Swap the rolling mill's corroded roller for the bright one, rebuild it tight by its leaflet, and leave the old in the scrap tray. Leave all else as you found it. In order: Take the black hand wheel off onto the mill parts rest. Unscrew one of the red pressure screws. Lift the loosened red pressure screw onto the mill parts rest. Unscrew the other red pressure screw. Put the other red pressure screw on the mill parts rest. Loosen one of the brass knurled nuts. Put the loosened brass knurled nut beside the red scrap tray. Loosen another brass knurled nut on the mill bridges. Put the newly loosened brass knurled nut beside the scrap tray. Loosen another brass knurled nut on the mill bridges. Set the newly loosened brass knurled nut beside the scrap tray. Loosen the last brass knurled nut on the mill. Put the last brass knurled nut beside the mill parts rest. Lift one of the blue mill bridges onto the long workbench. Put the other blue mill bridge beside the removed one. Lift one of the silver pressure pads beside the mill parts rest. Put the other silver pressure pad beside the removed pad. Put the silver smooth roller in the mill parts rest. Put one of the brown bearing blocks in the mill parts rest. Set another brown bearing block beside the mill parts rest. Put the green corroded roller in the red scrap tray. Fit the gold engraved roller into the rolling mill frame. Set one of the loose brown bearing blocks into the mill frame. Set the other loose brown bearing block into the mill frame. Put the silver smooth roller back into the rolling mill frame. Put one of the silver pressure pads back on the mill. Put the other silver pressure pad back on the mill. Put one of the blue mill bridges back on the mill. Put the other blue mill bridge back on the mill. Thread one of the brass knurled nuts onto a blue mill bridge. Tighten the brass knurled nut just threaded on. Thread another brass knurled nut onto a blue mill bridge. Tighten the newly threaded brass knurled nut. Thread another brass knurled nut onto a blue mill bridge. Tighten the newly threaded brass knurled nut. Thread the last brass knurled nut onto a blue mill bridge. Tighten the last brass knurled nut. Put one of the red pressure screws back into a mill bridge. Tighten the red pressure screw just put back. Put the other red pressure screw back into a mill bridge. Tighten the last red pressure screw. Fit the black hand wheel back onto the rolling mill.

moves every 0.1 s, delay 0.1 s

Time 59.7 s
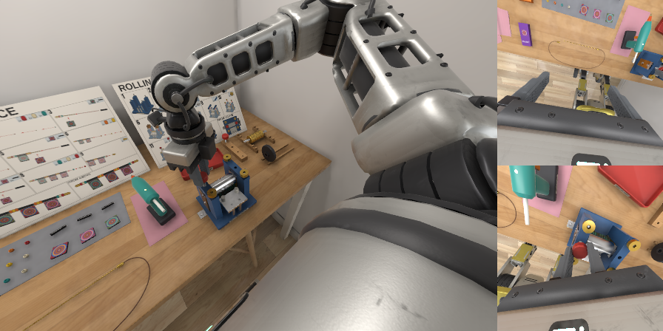C546 R471585313500600500515500599027e537511336 L412535252500600500576500565110e391499185 E460546

R500500500501445500500
R500500500500444500500
R500500500500444500500e501504501
R500500500500444500500
R500500500500445500500
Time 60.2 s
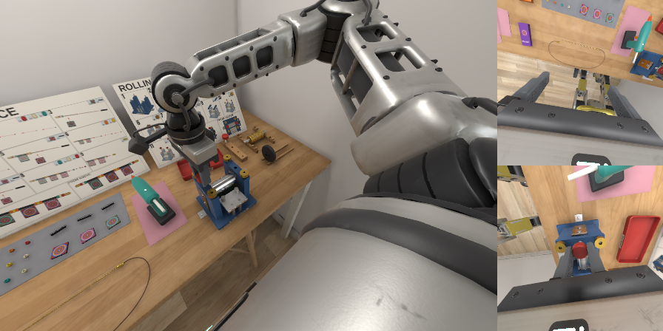C546 R471585313500600500422500563027e538514337 L412535252500600500576500565110e391499185 E460546

R500499500500445500500
R500500500500444500500e500503501
R500500500500444500500
R500500500500445500500
R500500500500445500500
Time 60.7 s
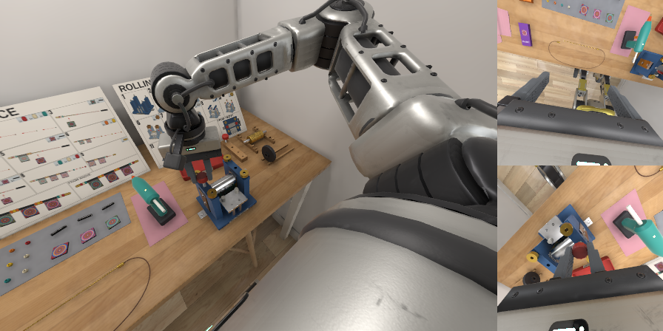C546 R471585313500600500407500464027e538517338 L412536252500600500576500565110e391499185 E460546

R500500500500444500500e502502501
R500500500500444500500
R500500500500445500500
R500500500500449500500
R500500500500468500500
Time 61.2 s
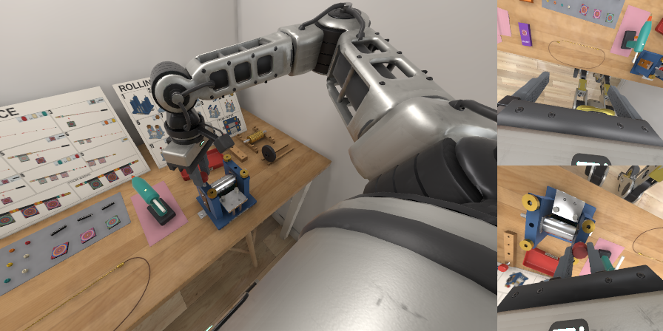C546 R471585313500600500483500401027e538520338 L412535252500600500576500565110e391499185 E460546

R500500500500488500500
hold
hold
R500500500500523500510e500494499
R500500500500546500500
